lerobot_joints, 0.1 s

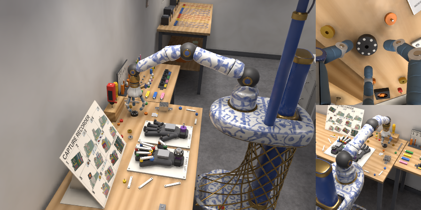R joints 8 68 12 54 -12 59 -112, 678 -32 55, -1 1 -100, -42 91 1, 60, tips 0 -38 146, 33 19 147, -33 19 147. Torso joints 590. Base. Camera 294 1400 1013, 14 -83 -54, -98 -18 3
{"j1.pos": 8.3, "j2.pos": 68.0, "j3.pos": 11.8, "j4.pos": 54.0, "j5.pos": -12.2, "j6.pos": 59.3, "j7.pos": -112.2, "grip.pos": 42, "thumb_x.pos": 0.0, "thumb_y.pos": -37.8, "thumb_z.pos": 146.4, "index_x.pos": 32.6, "index_y.pos": 18.9, "index_z.pos": 146.5, "middle_x.pos": -32.8, "middle_y.pos": 19.0, "middle_z.pos": 146.6, "t1.pos": 589.7, "forward.pos": 0.0, "left.pos": 0.0, "turn_left.pos": 0.0}

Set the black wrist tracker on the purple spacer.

{"j1.pos": 8.3, "j2.pos": 68.7, "j3.pos": 11.7, "j4.pos": 53.0, "j5.pos": -12.4, "j6.pos": 59.2, "j7.pos": -112.2, "grip.pos": 42, "thumb_x.pos": 0.0, "thumb_y.pos": -37.9, "thumb_z.pos": 146.4, "index_x.pos": 32.8, "index_y.pos": 19.1, "index_z.pos": 146.5, "middle_x.pos": -32.8, "middle_y.pos": 19.3, "middle_z.pos": 146.5, "t1.pos": 589.7, "forward.pos": 0.0, "left.pos": 0.0, "turn_left.pos": 0.0}
